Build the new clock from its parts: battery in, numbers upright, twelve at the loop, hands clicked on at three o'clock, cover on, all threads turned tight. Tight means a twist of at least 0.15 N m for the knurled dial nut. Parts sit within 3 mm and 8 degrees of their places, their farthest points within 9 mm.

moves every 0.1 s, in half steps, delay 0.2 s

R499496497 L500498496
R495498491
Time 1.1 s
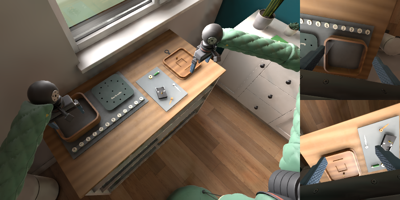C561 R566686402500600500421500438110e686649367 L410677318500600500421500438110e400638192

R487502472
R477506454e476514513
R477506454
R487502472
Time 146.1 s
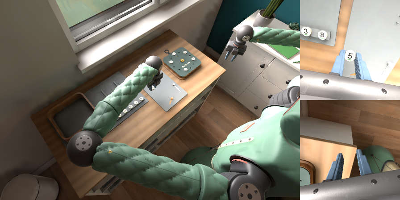C561 R633723449500600500592500460030e757672425 L507722393500600500575500566022e446646285

L602498584
L603498583e559500624
L601498582502500501500
L604500585
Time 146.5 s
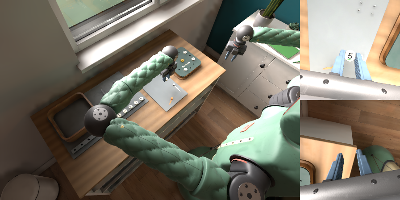C561 R633723449500600500592500460030e757672425 L528723410500600499575500566022e456646309

L602504584
L600504584
L600506584
L601510582
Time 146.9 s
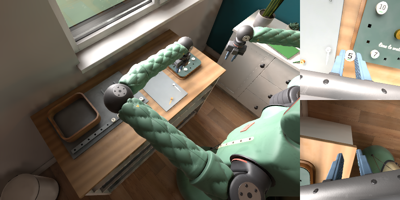C561 R633723449500600500592500460030e757671425 L549724428500600500575500566022e471647331

L596518577
L588524571
L562528553502502501500
L535526529
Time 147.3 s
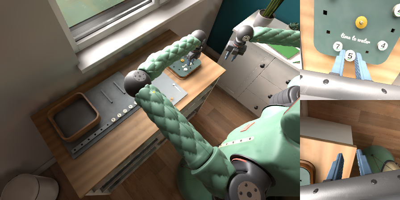C561 R633723449500600500592500460030e756671425 L570728444500600499575501566022e489651349

L513516510
hold
hold
hold
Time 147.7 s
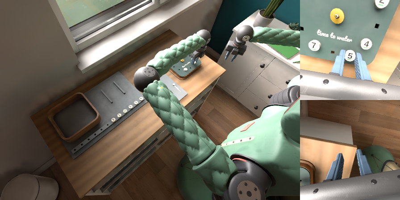C561 R632723448500600500592500460030e756671425 L575732449500600500576500565022e493654354

hold
hold
hold
L498496495
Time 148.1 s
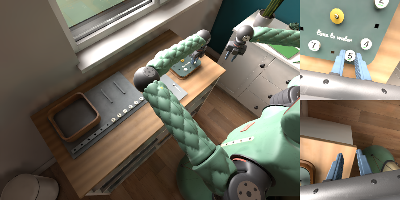C561 R633723449500600500592500460030e756671425 L575732449500600500576500565022e494654354

hold
L499496497
hold
hold
L501498498
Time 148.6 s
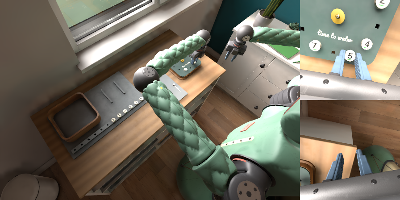C561 R633723449500600500592500460030e756671425 L574732449500600500576500565022e493654354

L503502499
L501510498
L501518498
L499520497
L501522498
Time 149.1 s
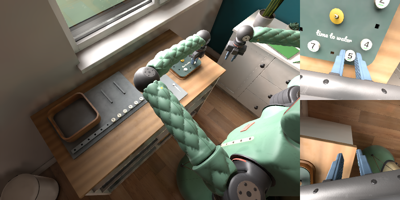C561 R633723449500600500592500460030e756671425 L574733449500600500576500565022e494655354

hold
hold
L501504498
L501498498
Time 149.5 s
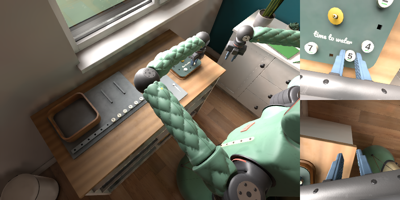C561 R633723448500600500592500460030e756671425 L574735449500600500576500565022e494656354

hold
hold
hold
L500498496500500500510
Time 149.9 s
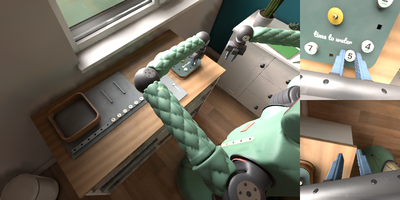C561 R633723449500600500592500460030e756671425 L575735449500600500576500565022e494656354

hold
hold
hold
hold
hold
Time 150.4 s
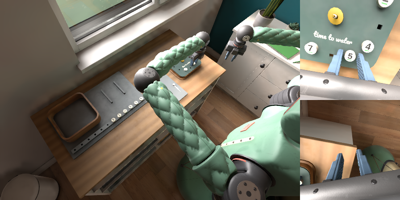C561 R633723449500600500592500460030e756671425 L575735449500600500576500565032e494656354

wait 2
L497474497
L490454489
L459444464
L428452436e436472442
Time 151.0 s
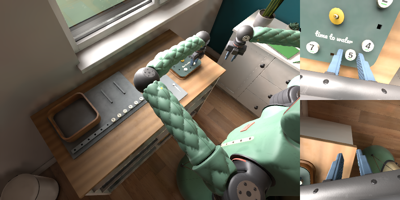C561 R633723449500600500592500460030e756671425 L574731448499600500576501565032e493654353

L403464418e419476423
L400476412e418488416
L396484410e418496410
L397490408e423496405
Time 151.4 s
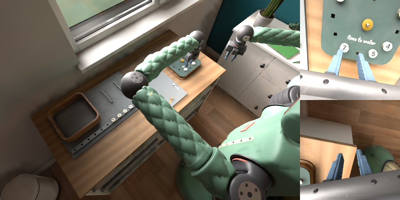C561 R632723448500600500592500460030e756671425 L556724434500600500576500565032e477648338

L396492410
L394492409
L396494410500498500500
L395496408
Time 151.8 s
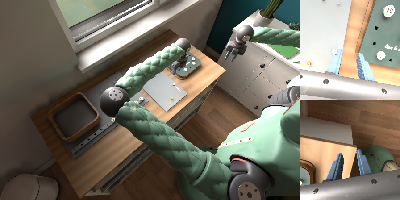C561 R633723449500600500592500460030e757672425 L535722416500600500576500565032e460646316

L398496411e450502393
L398498411e455502391
L398498411e461506389
L396500410e466510387
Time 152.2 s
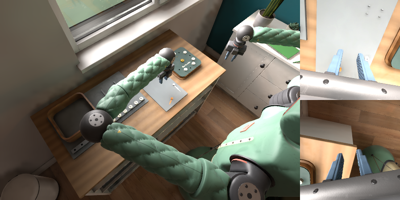C561 R633723448500600500592500460030e757671425 L513722398500600501575500566032e448646291

L396500410
L395502408
L397504408
L395504408498498499500e488510387
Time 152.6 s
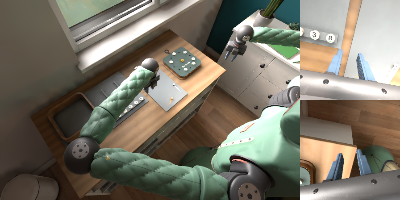C561 R633723448500600500592500460030e757672425 L492723380500600501575500566032e441648266

L398506411
L398506411
L398510411
L396514410e507518404
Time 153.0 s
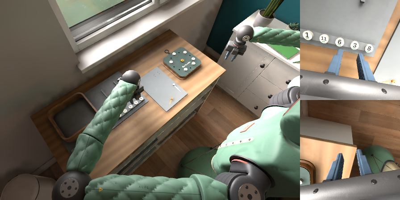C561 R633723448500600500592500460030e757672425 L470724362500600500575500567032e439651241

L399522414e509520409
L411526421e510520425
L437530445e507520452
L462530467e503514479
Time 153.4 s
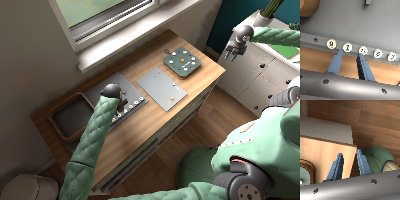C561 R633723448500600500592500460030e757671425 L449729345501600500574500567032e441655221

L484518486e500506496
Le498508504
hold
L501498498502498501500
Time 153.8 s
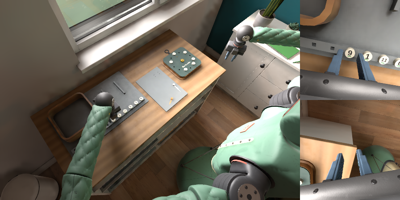C561 R633723449500600500592500460030e757672425 L444733341500600500575500567032e442657217

hold
hold
hold
hold
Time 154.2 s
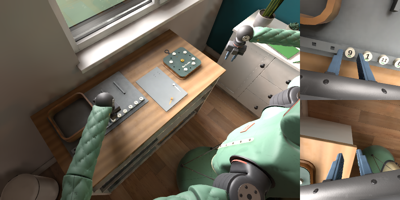C561 R633723449500600500592500460030e757671425 L444733341500600500574500567032e442657216

hold
L503498499
hold
L501498498
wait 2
L500510496
L498520495500502500500
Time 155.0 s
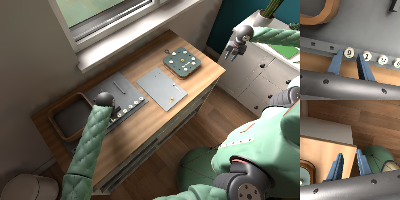C561 R633723449500600500592500460030e757671425 L445733342500600500574500567032e441657217

L498520495
L499510497
hold
hold
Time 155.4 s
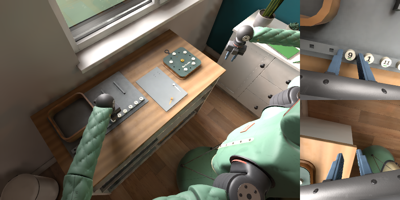C561 R633723449500600500592500460030e757671425 L444737341500600500575500567032e441659217

L502498496500500500467
hold
L499498497
hold
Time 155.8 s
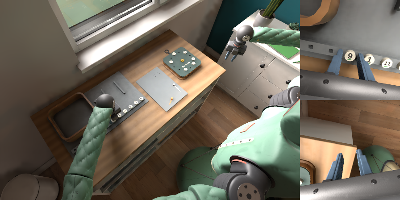C561 R633723449500600500592500460030e757671425 L444737341500600500575500567031e441659217

hold
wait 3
L503476499
L508454506e499482513
L533442533e494472541
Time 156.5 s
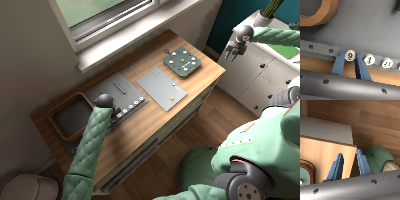C561 R633723449500600500592500460030e757671425 L444737341500600500575500567022e441659217

L563448564e488472574
L583460587e485478603
L587472593e489482616
L590482596e492486622
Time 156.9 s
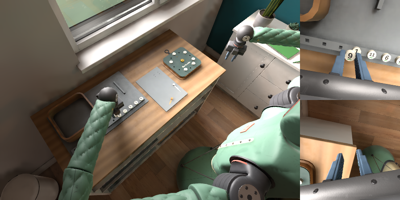C561 R633723448500600500592500460030e757671425 L453726350500600500575500567022e440653229

L594484598e497488626
L594488598e502488629
L591492595e509494629
L591492595e514496628
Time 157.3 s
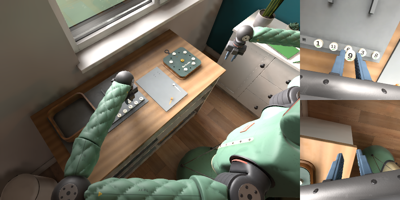C561 R633723449500600500592500460030e757672425 L472723370500600500575500567022e440649253

L591492595e521496631
L593494595e528498632
L591496595500502500500e533502630
L592498597e540506633
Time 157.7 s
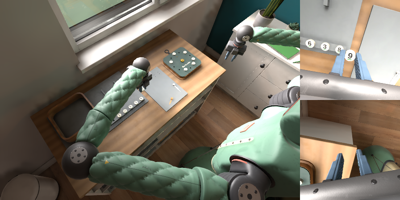C561 R633723449500600500592500460030e757672425 L491722390500600500575500567022e444647278

L592498597e546504629
L594500596e553508628
L593502595e557510621
L593506595e564514620
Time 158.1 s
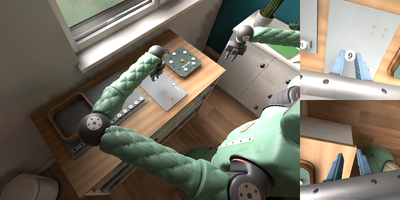C561 R633723449500600500592500460030e757671425 L510722411500600499575501566022e453647304

L590510596
L588518591
L579524582
L556530559
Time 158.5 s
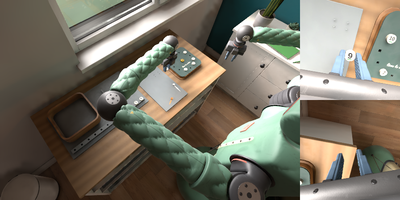C561 R633723449500600500592500460030e757672425 L529724431500600499575501566022e467649326

L531528532
L511518509
hold
hold
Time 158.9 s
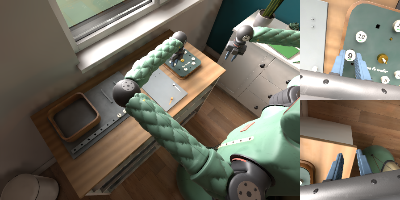C561 R633723449500600500592500460030e756672425 L540731442500600499575501566022e474653336

L501496498
hold
hold
hold
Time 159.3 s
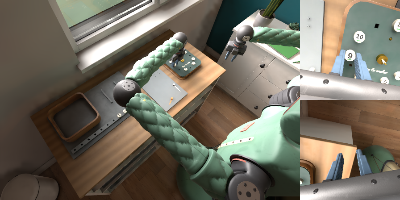C561 R633723448500600500592500460030e757672425 L540731442500600500575500566022e474654336

L497496497
hold
hold
hold
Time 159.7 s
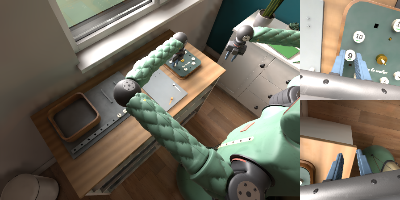C561 R633723449500600500592500460030e757672425 L540731442500600500575500566022e474653336

L502498496502502501500
L500502496
L500512496500502500500
L500520496
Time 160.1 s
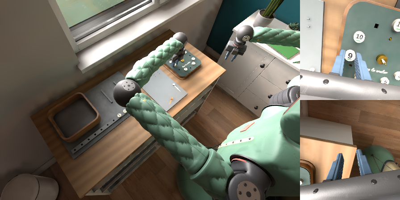C561 R633723449500600500592500460030e757672425 L540731442500600500576500565022e474654336

L501524498
L499520497
L499516497
hold
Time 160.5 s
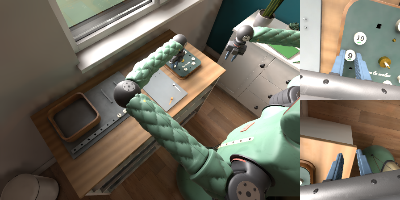C561 R633723448500600500592500460030e756672425 L540735442500600500576500565023e474656336

L499504497
L499498497
L499496497
hold
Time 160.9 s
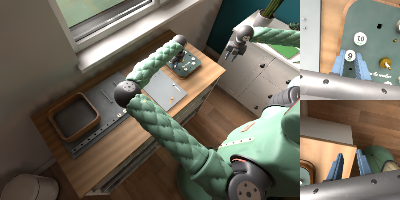C561 R633723449500600500592500460030e756672425 L540735442500600500576500565022e474656336

hold
L499496497500500500510
hold
hold
L502496496
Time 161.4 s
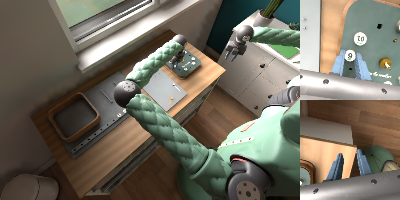C561 R633723449500600500592500460030e756672425 L540735442500600500576500565032e474656336

hold
hold
hold
L499478497
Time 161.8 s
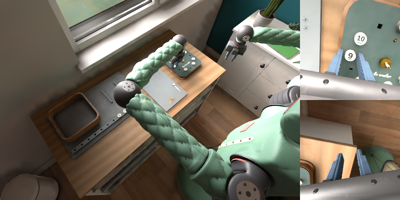C561 R633723449500600500592500460030e757672425 L540735442500600500576500565032e474656336

L493458490
L471448467
L445452437
L425462415e442480420
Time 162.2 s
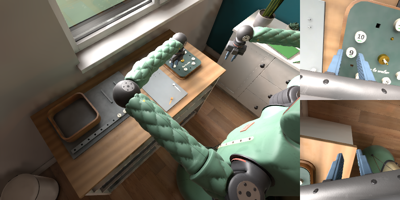C561 R633723449500600500592500460030e756672425 L538729439500600500576501565032e472652333

L419476408501498498500e443482414
L416484406500498500500e443488408
L417490407
L417494407
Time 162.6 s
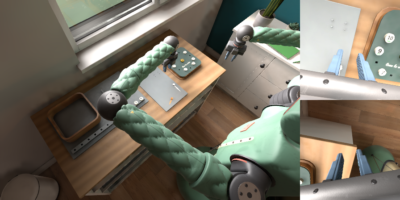C561 R632723448500600500592500460030e757671425 L521723422500600501575500566032e458647313

L415496403
L413496403500498500500
L415496403
L416498404e469504395
